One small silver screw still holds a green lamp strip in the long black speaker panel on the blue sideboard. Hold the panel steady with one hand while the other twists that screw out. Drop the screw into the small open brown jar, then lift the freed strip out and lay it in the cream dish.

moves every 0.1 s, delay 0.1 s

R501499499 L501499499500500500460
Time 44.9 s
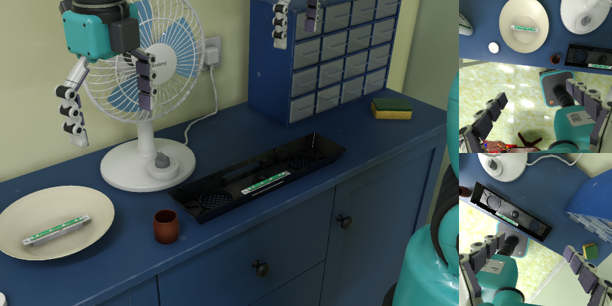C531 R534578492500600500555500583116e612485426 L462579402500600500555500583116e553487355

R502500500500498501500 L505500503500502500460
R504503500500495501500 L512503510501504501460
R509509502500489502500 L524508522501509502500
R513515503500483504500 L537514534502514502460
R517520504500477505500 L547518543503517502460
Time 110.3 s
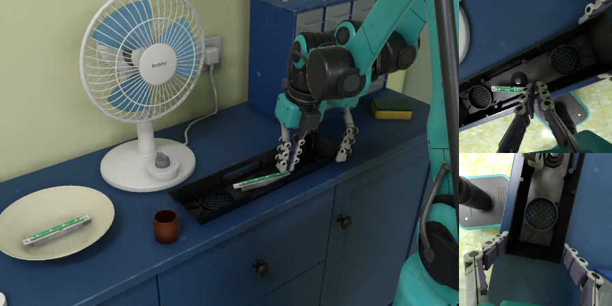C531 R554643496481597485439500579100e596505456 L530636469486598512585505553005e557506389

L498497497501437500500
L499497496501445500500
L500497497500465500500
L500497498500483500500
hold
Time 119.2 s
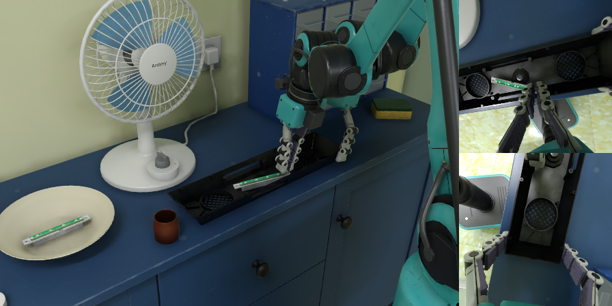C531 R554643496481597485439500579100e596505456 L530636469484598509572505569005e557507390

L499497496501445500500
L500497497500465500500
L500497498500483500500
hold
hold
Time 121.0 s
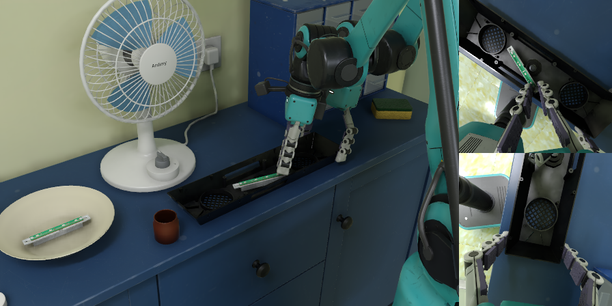C531 R554643496481597485439500579100e596505456 L529635468482598497512505599015e557509394

L502499501501556500500
L502498501501566500500
L503498501501568501500
L503498500500564501500
L503498500500555501492
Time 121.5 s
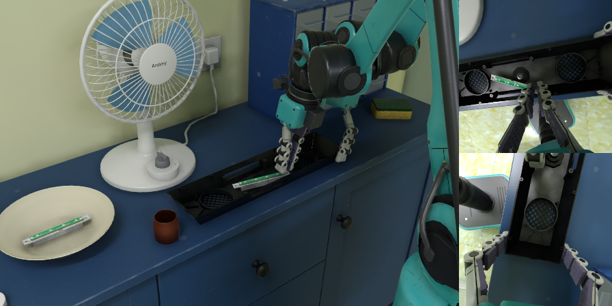C531 R554643496481597485439500579100e596505456 L530636469486598512582504557008e557506389

L502499499500536500500
L501499499500517500500
L501499499500505500500
hold
hold
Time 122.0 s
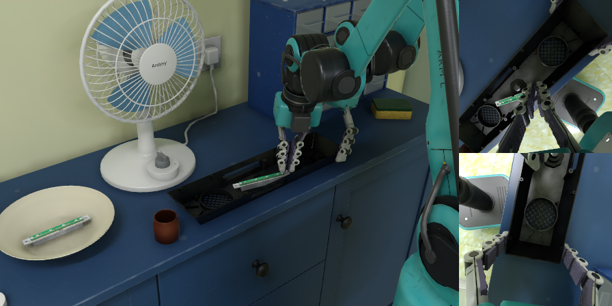C531 R554643496481597485439500579100e596505456 L531636469494598517600505508005e556506388

L500498499500498500500
L500498499500488500500
L499498498500475500500
L498498498500457500500
L498498498500443500500
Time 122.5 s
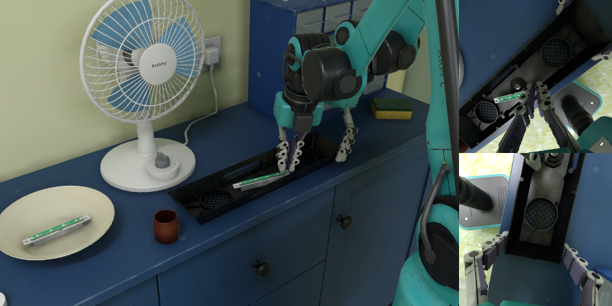C531 R554643496481597485439500579100e596505456 L531636469491598516597505522005e556506388

L498498497500434500500
L498498497501432500500
L498497497501437500500
L499497497501446500500
L499497497500465500500
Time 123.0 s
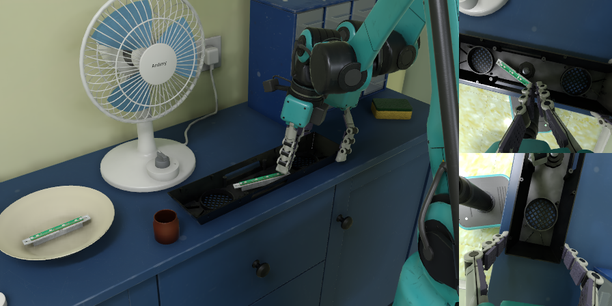C531 R554643496481597485439500579100e596505456 L530636468482598502538505592005e558508392

L500497498500483500500
hold
hold
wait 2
L501496499
L501495499
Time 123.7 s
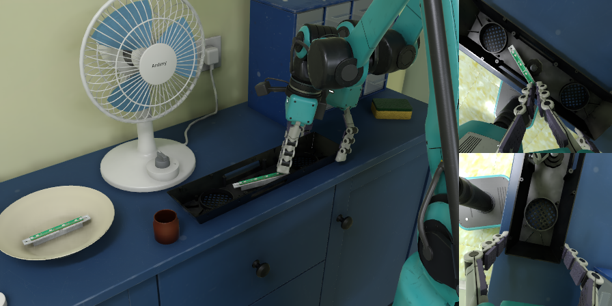C531 R554643496481597485439500579100e596505456 L529635468482598496508505600005e557509394

L501494499
hold
hold
L500497499
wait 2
L500500499501500499510
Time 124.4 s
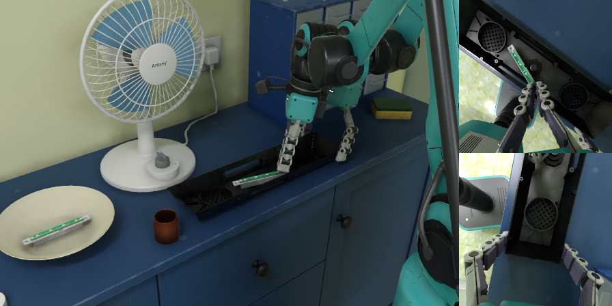C531 R554643496480597484439501579100e596505456 L529634468482598496508505600005e558509393

L501503499501501500503
L501502499500510500500
L501500500500523500500
L501500500500542500500
L502499501500557500500
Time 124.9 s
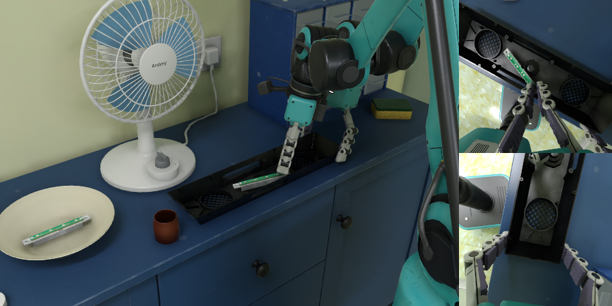C531 R554643496481597485439500579100e596505456 L529636468482598500526505596008e558509393

L502498501500566500500
L503498501501567500500
L503498500501564500500
L503498500501556501492
L502498499500536501500
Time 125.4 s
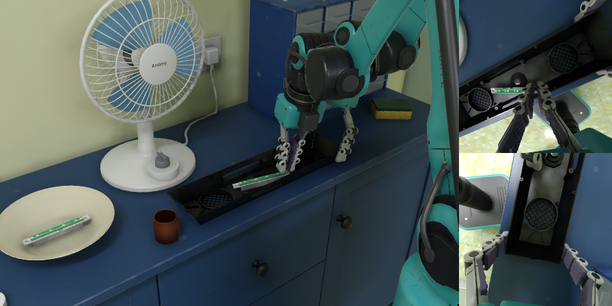C531 R554643496481597485439500579100e596505456 L531636469490598515595505531008e557506389

L502499499500517501500
L501499499500505500500
hold
hold
L500499499500498500500
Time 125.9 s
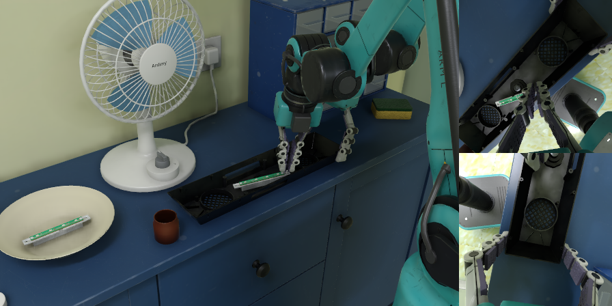C531 R554643496481597485439500579100e596505456 L531636469493598517600505508005e556506388

L500499499500488500500
L499499499500475500500
L498498498500457500500
L498498498500442499500
L498498497500434499500
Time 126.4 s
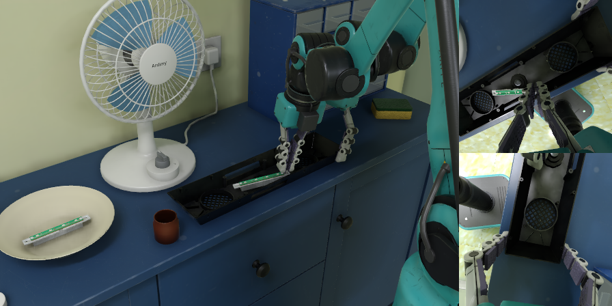C531 R554643496481597485439500579100e596505456 L530636469488598513590505544005e557506389

L498498497501432500500
L498497497501437500500
L499497496501445500500
L499497497500464500500
L500498498500483500500
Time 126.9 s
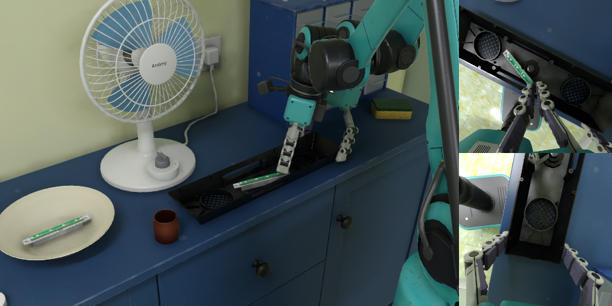C531 R554643496481597485439500579100e596505456 L529635468482598498516505599005e558509393

hold
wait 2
L501497499
L501496499
L501495499
L501494499
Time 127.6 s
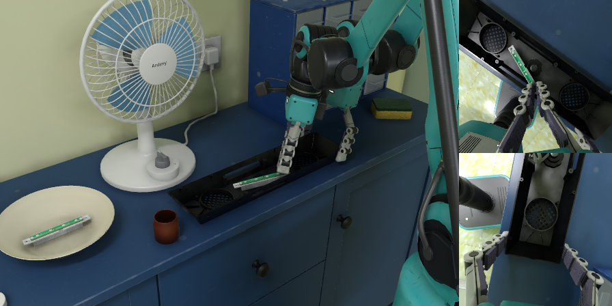C531 R554643496481597485439500579100e596505456 L529635468482598496508505600005e557509394

hold
hold
L500497499
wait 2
L501500499500500500510
L501502499500502500503
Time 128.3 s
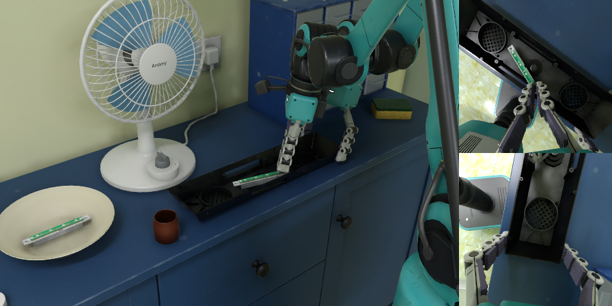C531 R554643496480597484439500579100e596505456 L529634468482598496508505600005e558509393

L501502499500511500500
L501501500500523500500
L501500501501541500500
L502499501501556500500
L502498501500566500500
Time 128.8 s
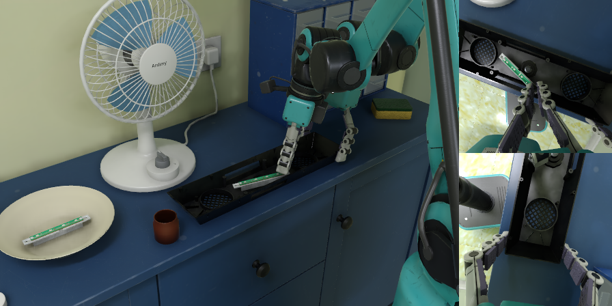C531 R554643496480597485439500579100e596505456 L530636468482598503542505591008e558508393

L503498501500568500500
L503498500500564500500
L503499500500555500492
L502499499500536501500
hold
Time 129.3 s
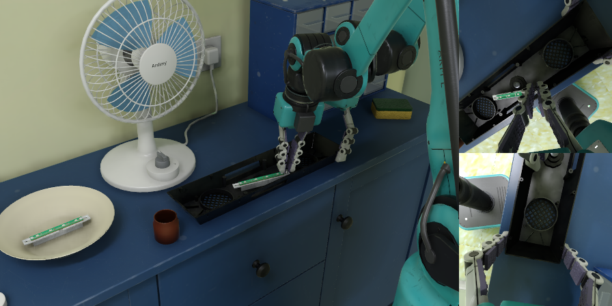C531 R554643496480597485439500579100e596505456 L531636469492598516598505517007e556506388

L501498499501505500500
hold
hold
L500498499500498500500
L500498499500488500500
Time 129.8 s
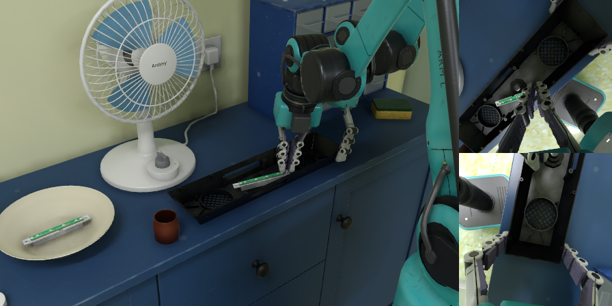C531 R554643496481597485439500579100e596505456 L531636469493598518599505509005e556506388

L499498499500475500500
L499498498500457500500
L498498498500443500500
L498498497500435499500
L497497497500432499500
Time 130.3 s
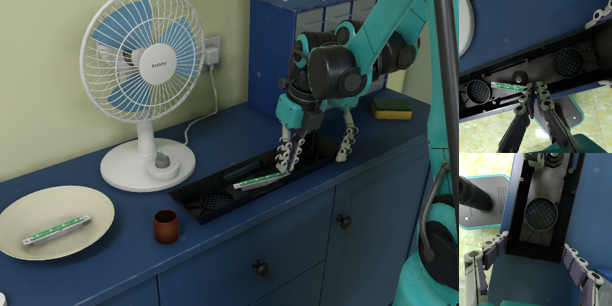C531 R554643496481597485439500579100e596505456 L530636469485598511579505561005e557506389

L498497497501437500500
L499497496501445500500
L500497497501465500500
L500498498500483500500
hold
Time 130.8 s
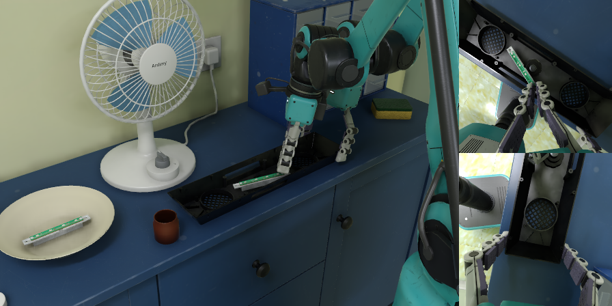C531 R554643496480597485439500579100e596505456 L529635468482598497509505599005e558509394

hold
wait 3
L501497499
L501496499
hold
L500496498
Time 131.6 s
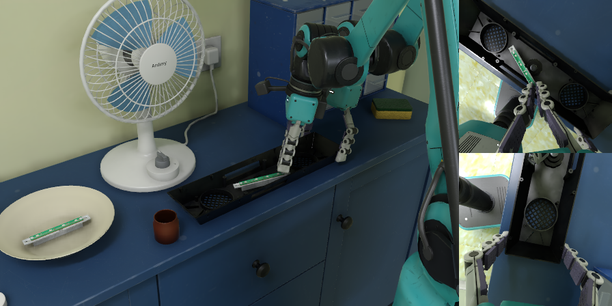C531 R554643496480597485439500579100e596505456 L529635468482598496507505600005e558509394

hold
hold
L500498499
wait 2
L500491499
R500498499500500500516 L499483498
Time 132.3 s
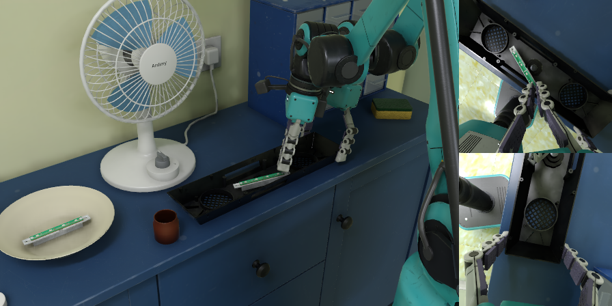C531 R554643496480597485439500579100e596505456 L529634468482598496507505600005e558509393

L495471494500503500500
L487463489500506500500
L472464478501510500500
R501497499 L457471468501514500500
R502490500 L447482460500517500500
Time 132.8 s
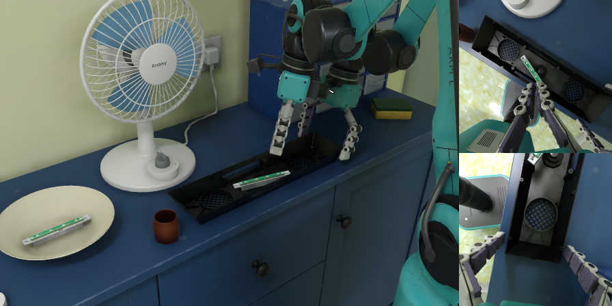C531 R554643496480597485439500579116e596505456 L523621463482598498516505599005e558503383

R505479502 L443491457500518501500
R511464506 L442499457500518501500
R518453511 L443504458500517501500
R528453520 L449507461500515501500
R535462526 L456508467500513502500
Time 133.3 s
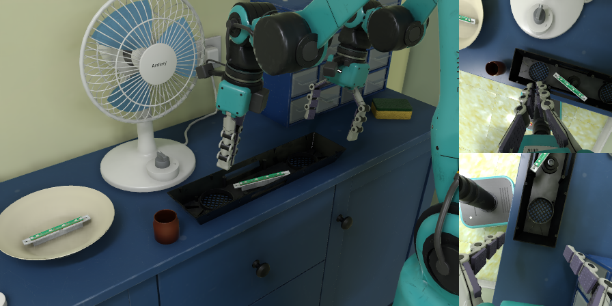C531 R559629500481597485439500579116e603500448 L497619444483599504542504591005e554499371

R534475525 L468507475499510502500
R527485519 L478505483499507501500
R515492511 L488502490
hold
R502498500
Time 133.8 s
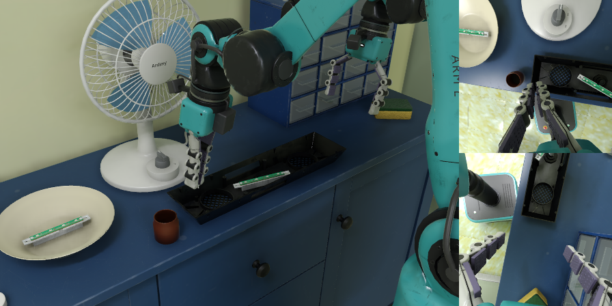C531 R570621509480597485439500579116e609498443 L485622435483598505553505585005e549500369

L500499499
hold
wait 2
L495500496
L489501492
L480503485
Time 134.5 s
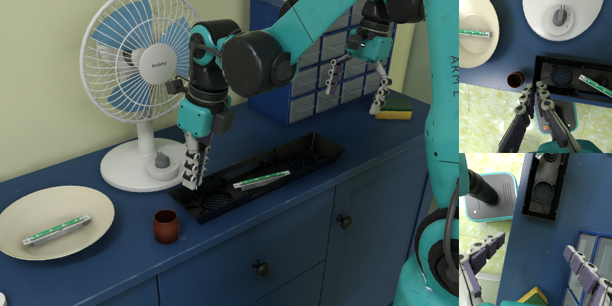C531 R570621509480597485439500579116e610498442 L484622435483598505553505585005e549500369

L474506480
L471510478
L473514480500500501500
L482516487
L491515493
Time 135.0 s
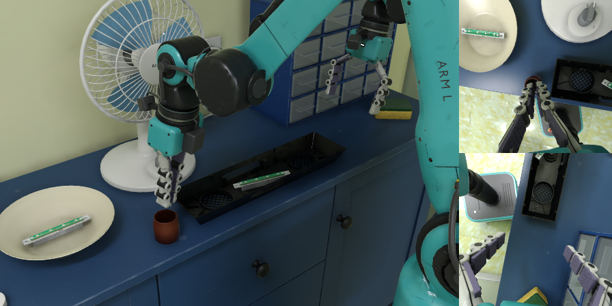C531 R570621509480597485439500579116e610498442 L473627427483598506553504585005e543502370

L498509497
L500503499500500500510
L501500499500500500506
hold
hold
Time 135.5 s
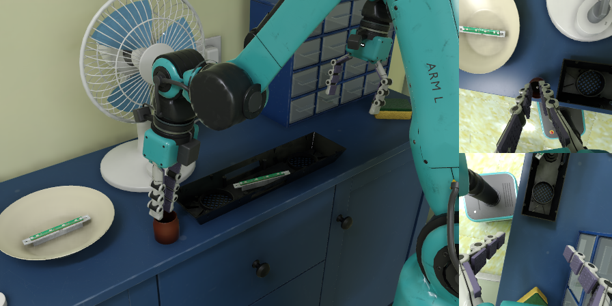C531 R570621509480597485439500579116e610498442 L471631426482598505553505585016e539503372

L500498499
hold
hold
hold
hold
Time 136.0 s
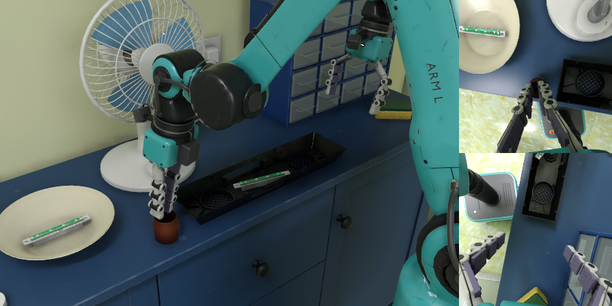C531 R570621509480597485439500579116e610498442 L471631426482598505553505585012e539503372

hold
hold
hold
L501492499
L502484500
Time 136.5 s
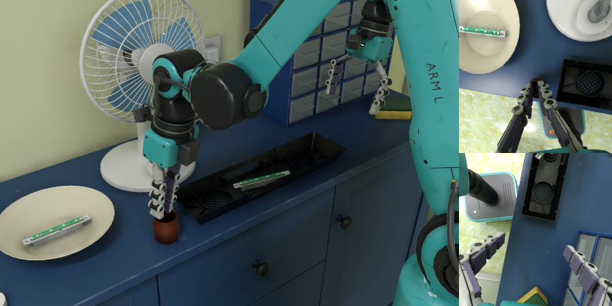C531 R570621509480597485439500579116e610498442 L471631426482598505553505585012e539503372

L509474506500497499500
L519470514500493497509
L534478526500484494500
L546489536500476491500
L554498544500471489500
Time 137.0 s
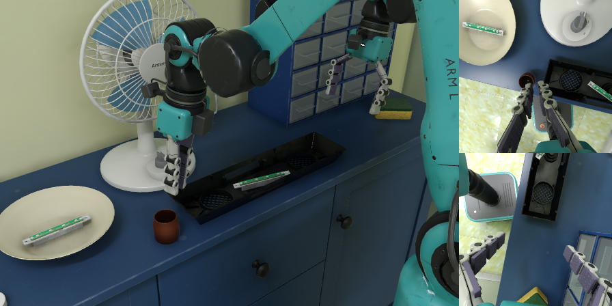C531 R570621509480597485439500579116e610498442 L480621433487599503542503591016e546500369

L557501546500469489500
L557504546501469489500
L556507544501470489500
L550511539501472489500
L542514533501476490500
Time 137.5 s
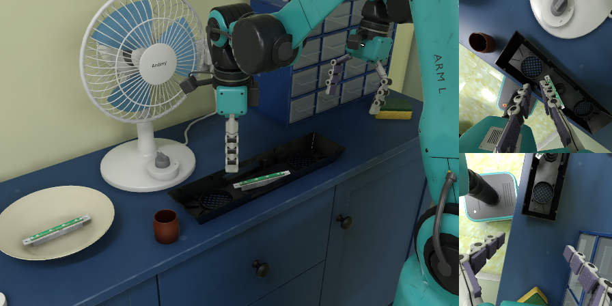C531 R570621509481597485439500579116e610498442 L504623454502600501496500600021e548503379

L530513524501482492500
L521510516501488495500
L512505507501493497500
L505502502
hold
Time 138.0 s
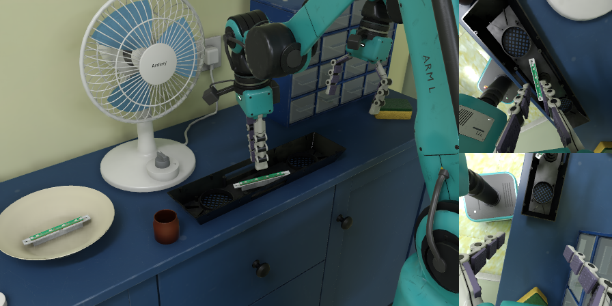C531 R570621509480597485439500579116e610498442 L516628463510599502473500596021e547507386

hold
hold
L500506499
L499514500
L499521500
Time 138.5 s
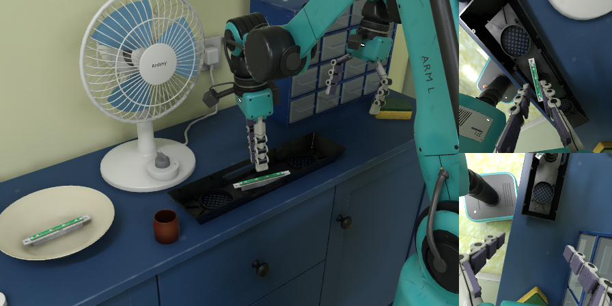C531 R570621509480597485439500579116e610498442 L516630463511599503473500596021e547507387

L499522500
L500519499
L500514499
L500508499
hold
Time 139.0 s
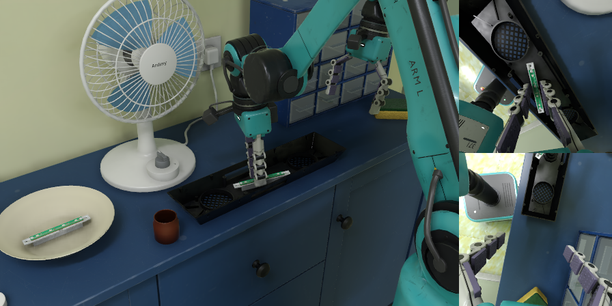C531 R570621509480597485439500579116e610498442 L515639463511599503473500596021e544511392

hold
hold
L500498498500500500490
hold
hold
hold
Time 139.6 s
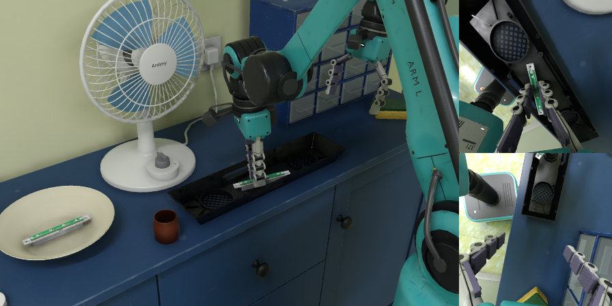C531 R570621509480597485439500579116e610498442 L515640463511599503473500596013e544512393

hold
L501499499500500500496
hold
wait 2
L500490499
L499480499
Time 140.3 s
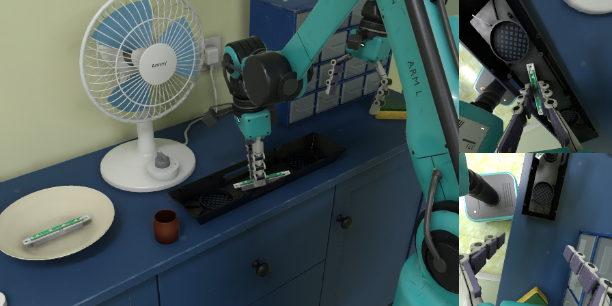C531 R570621509480597485439500579116e610498442 L515640463511599503473500596013e544512393

L496464497
L489454493500498500500
L472457482500495501500
L455469470500493502500
L441483461499491503500
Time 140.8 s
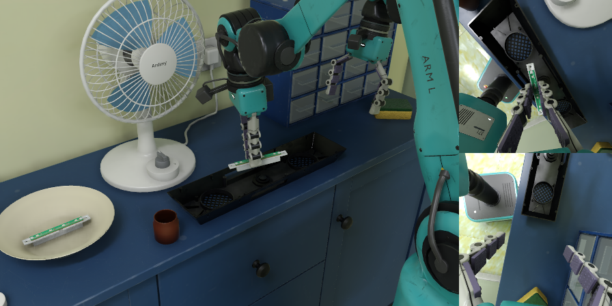C531 R571621509480597485439500579116e610498442 L511625461511599503471501596013e547506384

L435493457499491503500
L433499457499491503500
L431501457498491503500
L430501459498491503500
L429500462498491503500
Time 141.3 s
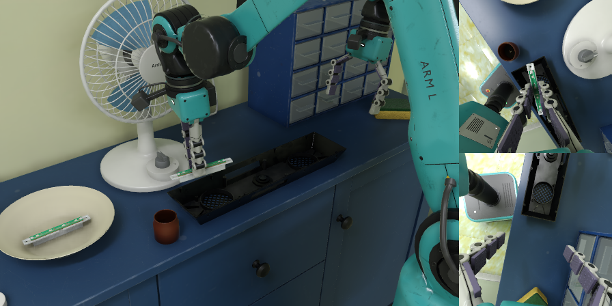C531 R570621509480597485439500579116e610498442 L482621443507600503458500591013e539505377

L427500465498491504500
L426500467498491504500
L425501469499491504500
L427503470499491503500
L434509473499492503500
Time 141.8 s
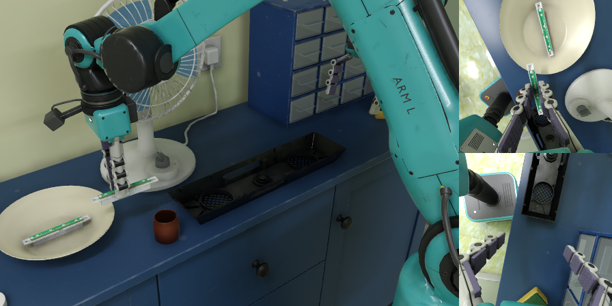C531 R570621509480597485439500579116e610498442 L449622427503600501446501584013e525511375

L444515476
L460517482500497502500
L474515487
L488509493
L496504497
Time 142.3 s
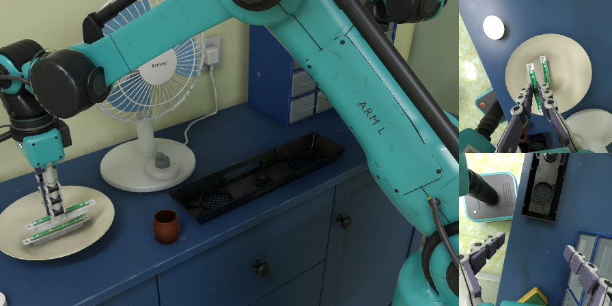C531 R570621509480597485439500579116e610498442 L426628417501600500439500579013e511521375

hold
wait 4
L501498500
hold
hold
L503507500
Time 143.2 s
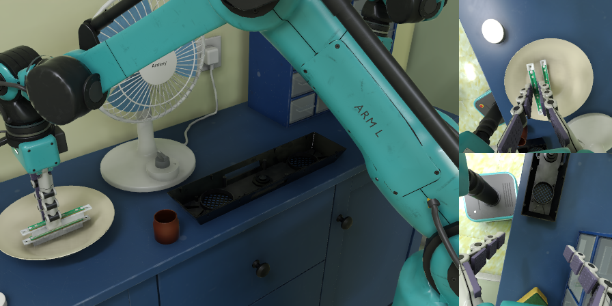C531 R570621509480597485439500579116e610498442 L425630417500600500439500579013e510522375

L505515500499500500500
L505520500
L503520500
L502516499
L501512499
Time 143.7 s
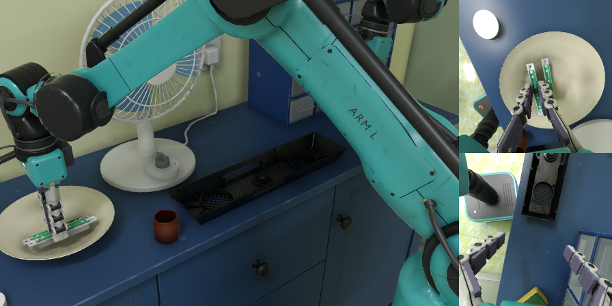C531 R570621509480597485439500579116e610498442 L427637417500600499439501579013e509524376

hold
L500501499500500500510
L500499499500500500504
hold
hold
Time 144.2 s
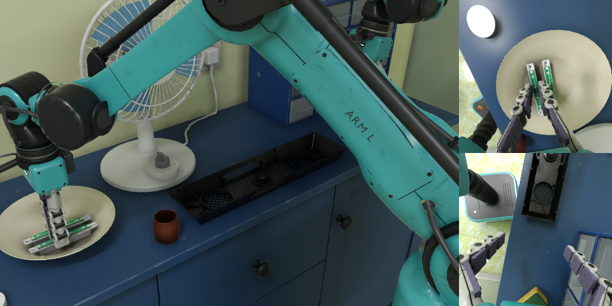C531 R570621509480597485439500579116e610498442 L427640417500600499439501579018e508526377

hold
hold
L501491499
L501482499
L503468497
L505457494
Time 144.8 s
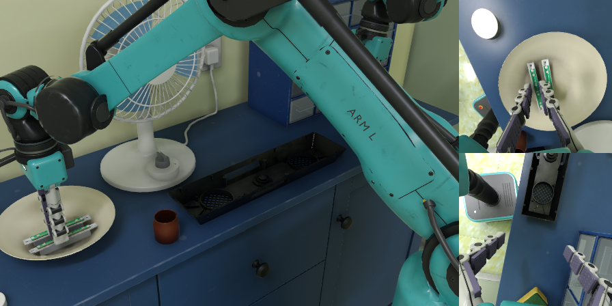C531 R570621509481597485439500579116e610498442 L427636417500600499439501579017e508525376

L508451489
L511452486500500501533
L511462486
L509473489
L505486493
